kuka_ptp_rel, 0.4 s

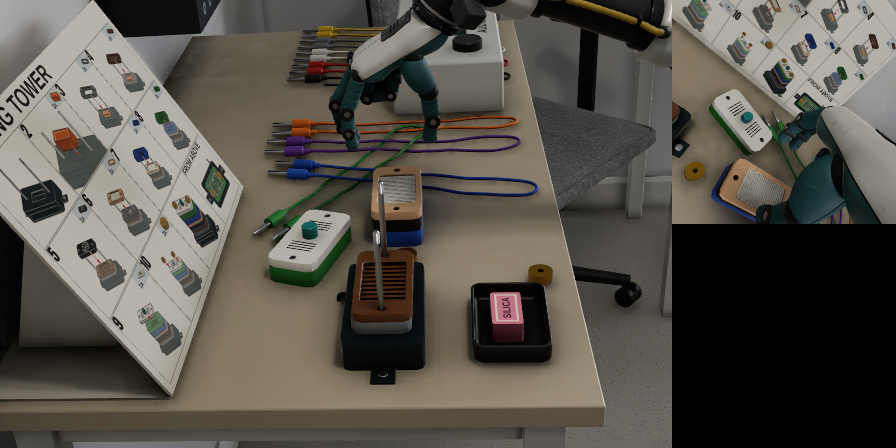R joints 26 35 85 29 -75 2, 545 -473 983, -1 -5 -100, 99 -11 -1, 70, tips 15 5 125, 24 89 126, 6 89 125, -10 40 66, -21 39 60. Torso joints 424. Base. Camera 599 523 1441, 1 -87 -50, -100 3 -8

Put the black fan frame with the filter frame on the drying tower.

PTP_REL {A1 -1.36, A2 -0.56, A3 -8.02, A4 1.00, A5 8.35, A6 -4.10}
GRIP(70.0)
